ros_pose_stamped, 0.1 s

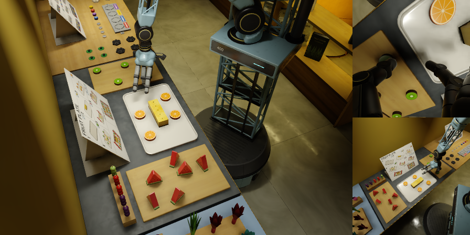R 383 -354 77, 2 1 -100, 90 44 2, 64, tips 0 -45 176, 30 124 157, 0 43 178, -30 124 157. Base. Camera 1249 510 1129, -52 -41 -75, -61 79 0
pose: {position: {x: 0.3832, y: -0.3542, z: 0.0768}, orientation: {x: 0.529, y: 0.848, z: 0.010, w: 0.005}}
gripper: {position: 0.0639}
thumb: {thumb_x: 0.0000, thumb_y: -0.0447, thumb_z: 0.1759}
index: {index_x: 0.0303, index_y: 0.1241, index_z: 0.1573}
middle: {middle_x: 0.0000, middle_y: 0.0425, middle_z: 0.1782}
ring: {ring_x: -0.0303, ring_y: 0.1242, ring_z: 0.1570}
base: {forward: 0.0000, left: 0.0000, turn_left: 0.000}

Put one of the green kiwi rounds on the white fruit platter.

pose: {position: {x: 0.3455, y: -0.3888, z: 0.0666}, orientation: {x: 0.540, y: 0.842, z: 0.009, w: 0.004}}
gripper: {position: 0.0650}
thumb: {thumb_x: 0.0000, thumb_y: -0.0455, thumb_z: 0.1760}
index: {index_x: 0.0303, index_y: 0.1243, index_z: 0.1571}
middle: {middle_x: 0.0000, middle_y: 0.0432, middle_z: 0.1782}
ring: {ring_x: -0.0303, ring_y: 0.1238, ring_z: 0.1572}
base: {forward: -0.0001, left: 0.0000, turn_left: 0.000}
